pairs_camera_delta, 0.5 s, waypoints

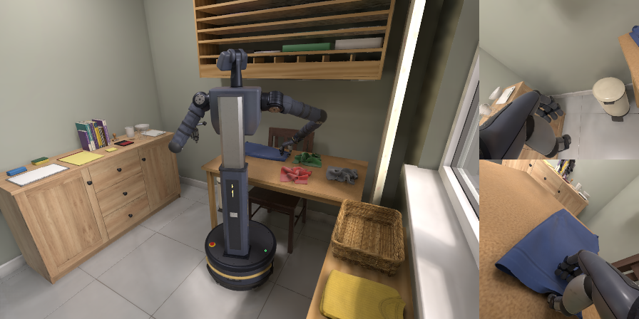R 369 -38 1959, -5 90 42, -90 -23 38, 36, tips 15 21 124, 21 73 126, 4 73 125, -12 72 122, -27 74 110. L -350 -158 1978, 3 89 46, 7 46 -89, 36, tips 15 -21 124, 21 -72 125, 4 -73 125, -12 -73 121, -28 -75 109. Base. Camera 788, -3 -92 -39

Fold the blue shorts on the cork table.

R: position x=-1 y=+1 z=+1 rotation rx=+0.0 ry=+0.0 rz=+0.1 grip=-36 thumb thumb_x=+2 thumb_y=+21 thumb_z=-4 index index_x=+0 index_y=-18 index_z=-3 middle middle_x=+0 middle_y=-12 middle_z=-2 ring ring_x=+0 ring_y=-12 ring_z=+0 little little_x=+0 little_y=-11 little_z=+0 | L: position x=+0 y=+0 z=+0 grip=-1 thumb thumb_x=+0 thumb_y=+0 thumb_z=+0 index index_x=+0 index_y=-1 index_z=+0 middle middle_x=+0 middle_y=+0 middle_z=+1 little little_x=+0 little_y=+0 little_z=+0
